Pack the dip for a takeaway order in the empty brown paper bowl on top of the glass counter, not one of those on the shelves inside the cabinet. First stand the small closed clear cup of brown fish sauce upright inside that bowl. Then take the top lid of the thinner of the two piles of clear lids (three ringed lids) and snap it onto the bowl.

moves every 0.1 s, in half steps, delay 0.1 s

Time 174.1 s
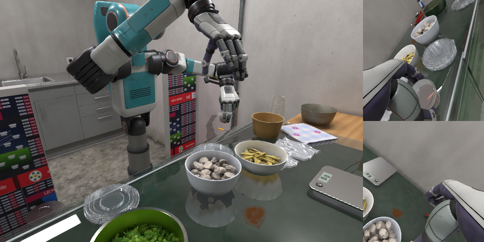C521 R525519383500600500567500426093t515490622i521603619m504605623r487605619l472602598e441519396 L546582474500600500496500600050t515485622i523418623m506424623r492471566l483469559e555549579

R499458502e505466506 L499458502e497462501
R497458501e505468506 L499460502e497464501
R500460500e505470506 L500460500e497464501
R500460500e508470506 L500458500e497460501
R500458500e508470506 L500458500e497460501
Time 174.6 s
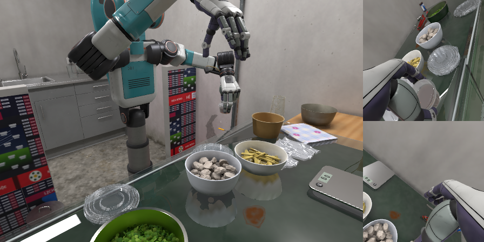C521 R525508383500600500567500426093t515490622i521603619m504605623r487605619l472602598e443510397 L546571474500600500496500600050t515485622i523418623m506424623r492471566l483469559e554538579

R500464500e508476506 L499464502e497462501
R500476500e508486506 L500476500e497472501
Re511500505 L500490500
hold
hold
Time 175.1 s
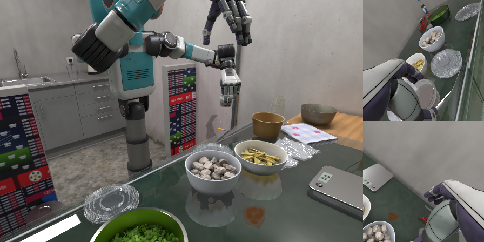C521 R525503383500600500567500426093t515490622i521603619m504605623r487605619l472602598e445508399 L546566474500600500496500600050t515485622i523418623m506424623r492471566l483469559e553533579

hold
hold
L515498503
L537498503500498500500
L558500508500490500500
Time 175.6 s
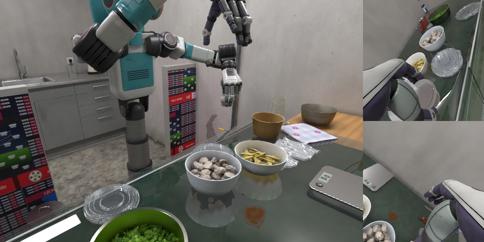C521 R525503383500600500567500426093t515490622i521603619m504605623r487605619l472602598e445508399 L550566475500600500496500600050t515485622i523418623m506424623r492471566l483469559e553532580

L574500512500486500500
L589500516500482500500
L596500516500480500500
L597502518500480500500
L597504518499480497500
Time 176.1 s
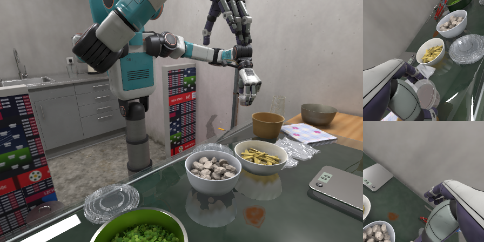C521 R525503383500600500567500426093t515490622i521603619m504605623r487605619l472602598e445508399 L574566479499600500479500598050t515485622i523418623m506424623r492471566l483469559e553529582

L595510517499480497500
L590518514500480500500
L577532512500482500500
L559544509501488498500
L531544504501494498500
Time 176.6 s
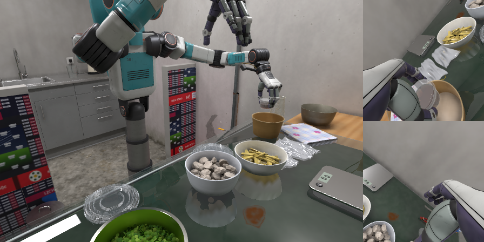C521 R525503383500600500567500426093t515490622i521603619m504605623r487605619l472602598e445508399 L596574482499600500464500593050t515485622i523418623m506424623r492471566l483469559e553533578

L508534503
L499518502
hold
hold
hold
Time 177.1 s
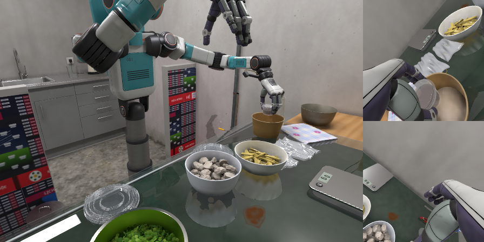C521 R525503383500600500567500426093t515490622i521603619m504605623r487605619l472602598e445508399 L598578483500600500463499593050t515485622i523418623m506424623r492471566l483469559e553535578

L495516497
L492538497
L494562498
L498576499
L497574501
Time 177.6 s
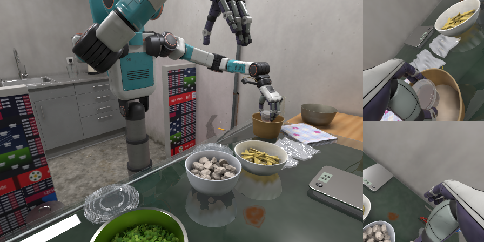C521 R525503383500600500567500426093t515490622i521603619m504605623r487605619l472602598e445508399 L597591482500600500463499593050t515485622i523418623m506424623r492471566l483469559e552539577

L497558501
L500538500
L500526500
L499512502
hold
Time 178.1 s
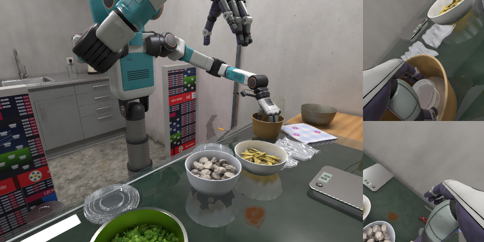C521 R525503383500600500567500426093t515490622i521603619m504605623r487605619l472602598e445508399 L597601482500600501463499593049t515485622i523418623m506424623r492471566l483469559e550544576

R498498503
hold
hold
hold
L502498501
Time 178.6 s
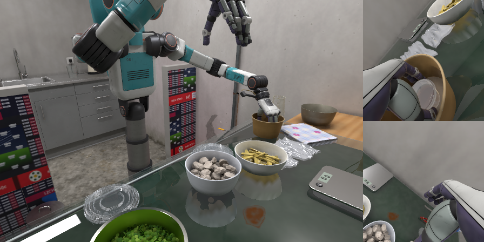C521 R525503383500600500567500426093t515490622i521603619m504605623r487605619l472602598e445508399 L596601482500600501463499593049t515485622i523418623m506424623r492471566l483469559e550544576

hold
hold
hold
R496498499
hold
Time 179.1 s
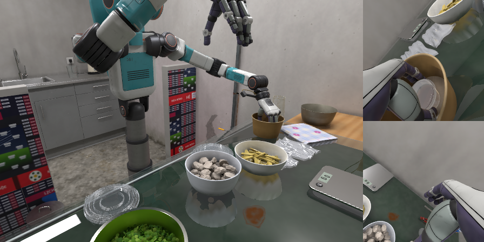C521 R525503383500600500567500426093t515490622i521603619m504605623r487605619l472602598e445508399 L597601482500600500463499593049t515485622i523418623m506424623r492471566l483469559e550544576

L500500500t500497500i500501500m500503500r500500499
Lt499500500i499500500m500499500r500500501l500500501
Lt500501500i500499500r499500500l500500499
Lr500500499l501500500
Lt500501500i500499500m500499500r500500499l501500500
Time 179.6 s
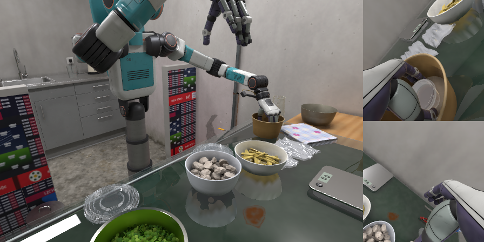C521 R525503383500600500567500426093t515490622i521603619m504605623r487605619l472602598e445508399 L597601482500600500463500593052t515487622i523417623m506422623r492471567l483469558e550544576

Lt500501500i500498500
Lt500505500i500495500m500495500r500500501l500500501
Lt500509500i500492499m500488500r500500503l500500506
Lt500508500i500492499m500487500l500500505
Lr499500503l500500506
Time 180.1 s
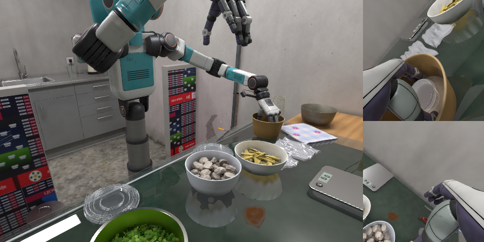C521 R525503383500600500567500426093t515490622i521603619m504605623r487605619l472602598e445508399 L597601482500600500463499593069t515494622i523408622m507412623r492471570l483469562e550544576

Lt500503500i500499500r499499503l500500505
Li500501500m500496499r499499503l500500505
Lt500505499r500499503
Lm500496499r500499503l500499502
Lt500507499m499495500r500499503l500499502
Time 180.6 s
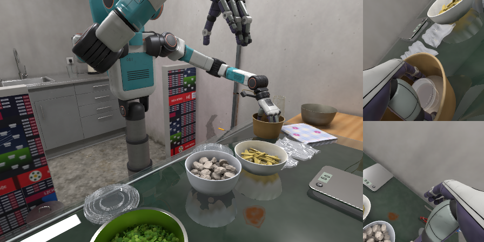C521 R525503383500600500567500426093t515490622i521603619m504605623r487605619l472602598e445508399 L597601482500600500463500593068t515493622i523408622m507410623r492470576l482469568e550544576

hold
Lt501509499l500499502
Lt501510499m500495499
hold
L497500501t501511499
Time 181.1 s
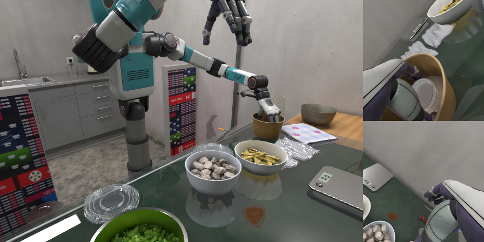C521 R525503383500600500567500426093t515490622i521603619m504605623r487605619l472602598e445508399 L597601482500600500463500593069t515493622i523408622m506409623r491469578l482468570e550544576

Lt501512499
Lm500494498
L499500502500500500500t502513498
Lm500493499
Lt502513497m500491499
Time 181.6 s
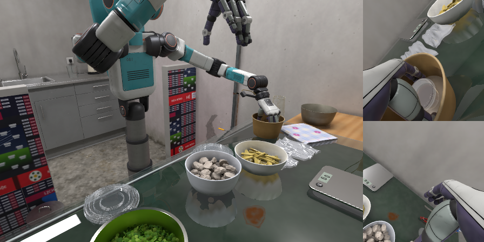C521 R525503383500600500567500426093t515490622i521603619m504605623r487605619l472602598e445508399 L597601482500600500463500593069t515494623i523408622m506411623r491469578l482468570e550544576

Rt517510503i501507497m500503499r500501500 Lt502514497
Rt546535498i502520490m500512497r499508497l499502499 Lt502515497m499491498
Rt558564481i504526483m500531486r498519490l496506496 Lt501516497
Rt538583461i504527478m500536479r496527482l492512491 Lt501517496m499490498
Rt499579455i503518483m501524484r496525480l491513488
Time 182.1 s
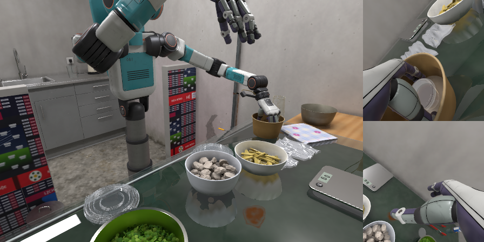C521 R525503383500600500567500426066t578552605i525631602m504635610r485624609l467608594e445508399 L597601482500600500463500593068t515493622i523408622m506410623r491469578l482468570e550544576

Rt480550470m501512490l493512487 Lt502517496m499489498
Rt480522489i501503496m500505495 Lm499488498
Rt490506498m500505495
R497502501t494503499r500502498 L500496500t503517497
R484510499498500499500e478508490 L500480500m500488498
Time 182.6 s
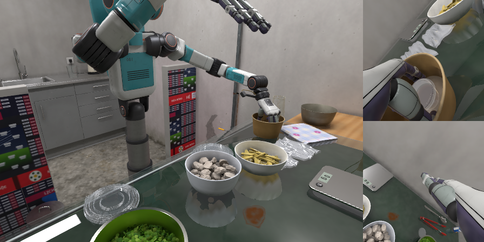C521 R525503383500600500567500426027t558602575i527640592m504649598r483640595l460620581e445508399 L597601482500600500463500593068t515491621i523408622m506409623r491469578l482468570e550544576

R467522499m500501499r500502498e452508479 L497456501t501517499m500492499
R447536495498498496500t499501499r500501498e424510469 L497424501t500508500m500497499
R435548489498498496500e411528470 L496404495t500505501i500503501m500501500r500500499
R428554489498498496500 L483400483t500497500i500506501m500505499r500501497l501500498
R428554491498498496500 L466410472t500486500i500508501m500510499r500501496l502501496
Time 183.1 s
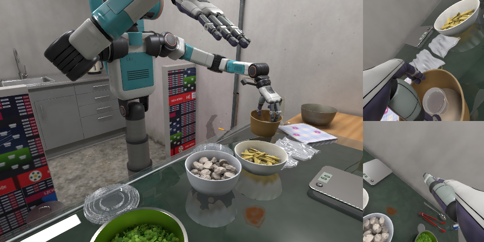C521 R511514381503600497568496427026t555604574i527640592m504650597r483642593l460620581e425514392 L595582481500600500463500593071t516496623i523411623m506410623r492469577l482468569e552536578

R428554491497498498500 L440438456496500502500t499501500i500497500m500498500r500500501l500499501
R428552491497498498500 L422466441495502504500
R430552493498498496500 L412488437492504504500l500499502
R430554493498498496500 L414496435492504504500t500503499l500500502
R430554493497498498500 L411502436491504506500
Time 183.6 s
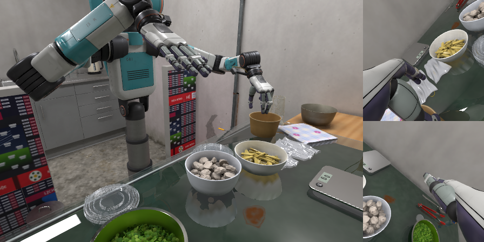C521 R492529379507600494569491428026t555604574i527640592m504650597r483642593l460620581e400526391 L575573465497600495465503594073t515497622i523408622m506408623r492469578l482468570e554541570

R430554493495498497500 L410502433489504505500
R430556493496498495500 L412502434489504505500
R429556494498498496500 L412500434492504504500
R429556497497498498500 L412500434491504503500
R431556498497498498500 L412500434489504505500
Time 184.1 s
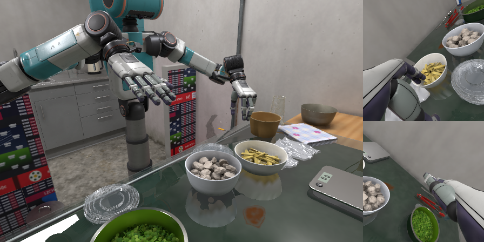C521 R473544377510599490570485430026t555604574i527640592m504650597r483642593l460620581e372528399 L551573447493599487468510594073t515497622i523408622m506408623r492469579l481468571e552553555

R431558501498498496500 L412502434491504506500
R433560502498498496500 L412500434491504506500
R433560505496498495500 L410500433489504505500
R435560506496498495500 L412502434491504503500e472532427
R435562509497498498500 L412502434491504503500
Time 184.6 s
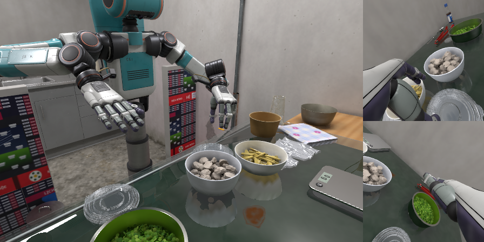C521 R454561377515598487571480432026t555604574i527640592m504650597r483642593l460620581e348511412 L526574428488597479471517594073t515497622i523408622m506408623r492469579l481468571e546564535

R438562513497498498500 L413500432489504505500
R440562517496498495500 L413502432491504506500
R440564519496498495500 L414502435489504505500
R441566525498498496500 L412502434489504505500
R445566527498498496500 L412502434489504505500
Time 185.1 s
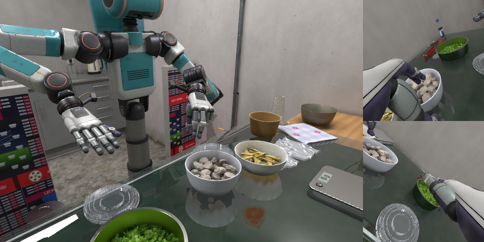C521 R438578382518597484571475434026t555604574i527640592m504650597r483642593l460620581e341497420 L502574409482594471474524593074t515497622i523408622m506408623r492469579l481468571e533571515

R448566532497498498500 L412500434491504503500
R451566536495498497500 L412502434491504503500e446508438
R455566540495498497500 L412500434492502504500e443502438
R461566546497498498500 L414500435492502504500e437500439
R467566550497498498500 L412502434e438494438
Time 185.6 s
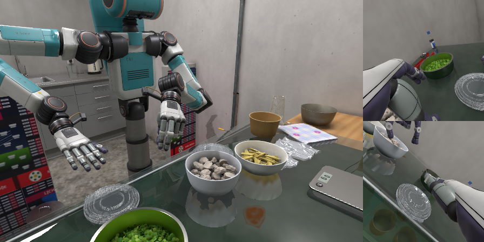C521 R425596392522596481571471436026t555604574i527640592m504650597r483642593l460620581e339501423 L478574390478591465476530592074t515497622i523408622m506408623r492469579l481468571e517573497

R470564554498498496500 L412510434e457472432
R477560557 L416524435e475454431
R483556556 L426540439e480450437
R489544548 L439560451e484458450
R493528534 L453570463e486464461
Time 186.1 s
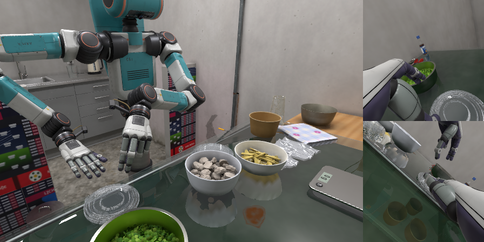C521 R419612406524595480571469437026t555604574i527640592m504650597r483642593l460620581e341510419 L457583373478591464476531592074t515497622i523408622m506408623r492469579l481468571e509562480

R497512518 L473560476e489474473
L486542485e494482484
L496524495e497490493
R502500501
hold
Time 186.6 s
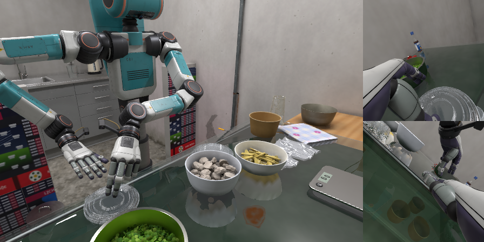C521 R419614409524595480571469437026t555604574i527640592m504650597r483642593l460620581e342512419 L452593369478590464476531592074t515497622i523408622m506408623r492469579l481468571e507558476

L502500501
Lt509495500i498493498m498507500
Lt520483501i498488497m498512500
Lt519465498
Lt515465495
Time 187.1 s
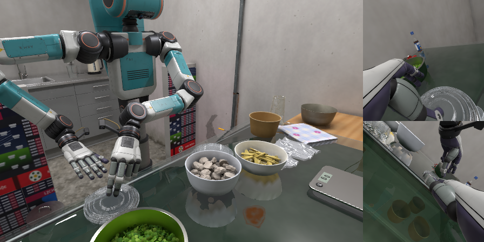C521 R419614409524595480571469437026t555604574i527640592m504650597r483642593l460620581e342512419 L452593369478591464475531592056t532480623i522398620m504418623r492469579l481468571e507558476

Lt510462487
Lt506465483
Lt503474484
Lt500483484
Lt498489485
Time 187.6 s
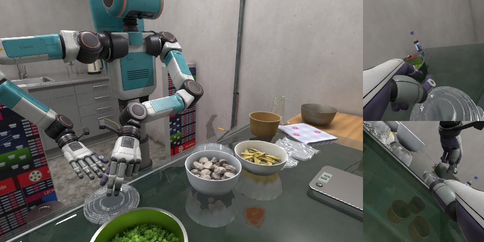C521 R419614409524595480571469437026t555604574i527640592m504650597r483642593l460620581e342512419 L452593369478591464475531592007t542431601i522397619m504420623r492469579l481468571e507558476

Lt498493488
Lt500497493
Lt501499497
hold
R500500500 L501500498
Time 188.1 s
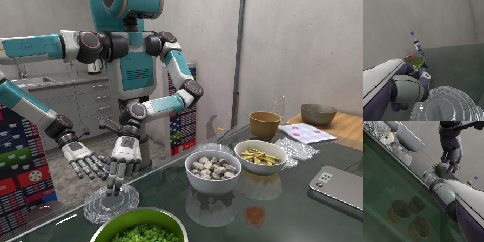C521 R419614409524595480571469437026t555604574i527640592m504650597r483642593l460620581e342512419 L452593369478591464475531592001t541424589i522397619m504420623r492469579l482468571e507558476

R500510493 L508508488e503488492
R503522485 L513516477e501478484
R508526481 L523528463t499500500e491480482
R513524482499498502500 L528536456t499500499e477488484
R512514486 L521538470t499500499e475498490
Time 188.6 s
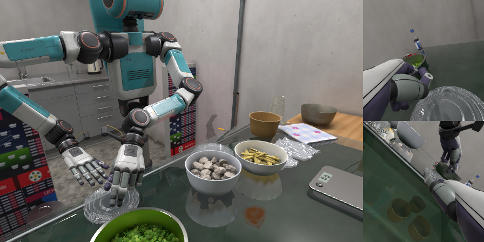C521 R421619405523595480572469438026t555604574i527640592m504650597r483642593l460620581e344516417 L457599362478591464476531592001t541424589i521397619m504420623r492469579l482468571e505554472

R508504488 L508538488t499500499
R505498493 L500530500t499500499
L497516505
R500498500 L498508503
R502500501 L503504502
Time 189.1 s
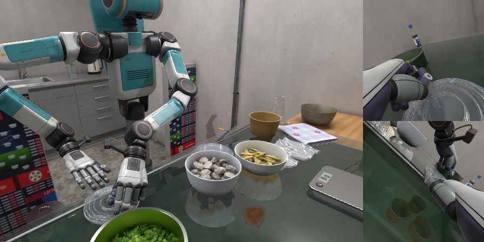C521 R422620403523595480572469438026t555604574i527640592m504650597r483642593l460620581e344517417 L457606361478591464476531592001t540424588i521396619m504420623r492469579l482468571e501556472

hold
L502498501t499500499
R500498500
hold
R499498502 L497498501
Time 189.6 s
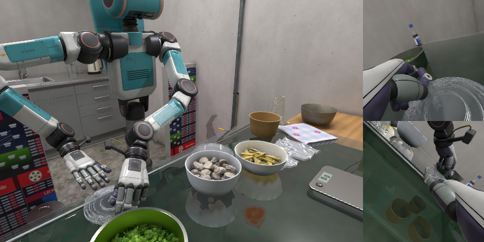C521 R422620403523595480572469438026t555604574i527640592m504650597r483642593l460620581e344517416 L458606361478591464475531592001t539424587i521396619m504420623r492469579l482468571e501556472

R499500502
L498498499
hold
hold
hold
L500502500
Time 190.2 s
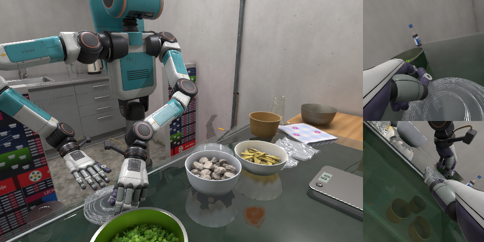C521 R422620403523595480572469438026t555604574i527640592m504650597r483642593l460620581e344517416 L458606361478591464475531592001t539424587i521396619m504420623r492469579l482468571e501556472

L501504498
hold
L500500500
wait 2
Lm499505501
Lm499504501
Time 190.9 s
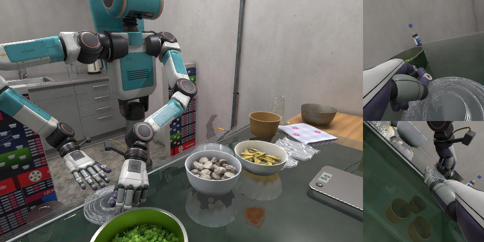C521 R422620403523595480572469438026t555604574i527640592m504650597r483642593l460620581e344517416 L458607360478591464475531592000t539424587i521396619m504421623r492469579l482468571e500556472

Lm499504501
Lm500504501
Lm500504501
Lm500504501
L501502503m500505501
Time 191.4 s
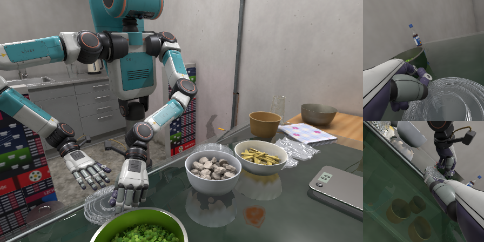C521 R422620404523595480572469438026t555604574i527640592m504650597r483642593l460620581e345517416 L458606360478590463475531592000t539424587i521396619m503425625r492469579l482468571e500556472

Lm500505500
L500504500
hold
hold
R501500498 L499504502
R502498497 L501504503
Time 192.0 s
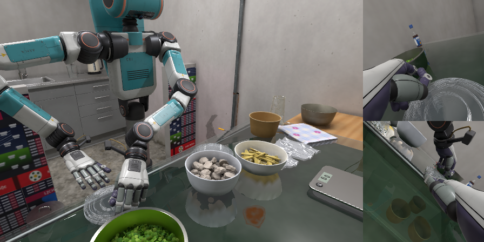C521 R422620403523595480572469438026t555604574i527640592m504650597r483642593l460620581e344517416 L458606360478590463476532592000t539424587i521396619m504427626r492469579l482468571e500556472

R504494498 L501500503
R504490498 L499496502
R502486497 L499488502
R502482497 L499480502
R504478498 L499478502m500504499
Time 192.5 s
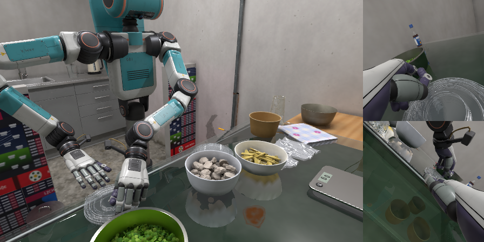C521 R423617402523595480572469438025t555604574i527640592m505649598r483642593l460620581e344515417 L458605360478590464475531592000t539424587i521396619m503427626r492469579l482468571e502555472

R503480495 L499480502
R502488497m499501498 L499486502
R501494498
Rm498502497
Rm498501499
